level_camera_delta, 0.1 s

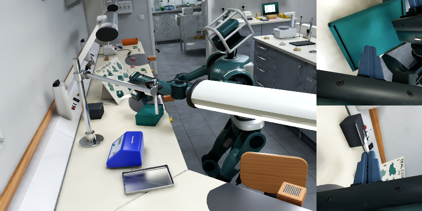R -222 683 1830, -97 15 18, -15 -99 2, 0. L -143 698 1717, 13 91 39, 71 -36 60, 0. Base. Camera 1715, -3 39 92, 100 8 0

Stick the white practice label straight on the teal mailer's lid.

R547500482500505501499 L500500500500500500501 B500500500
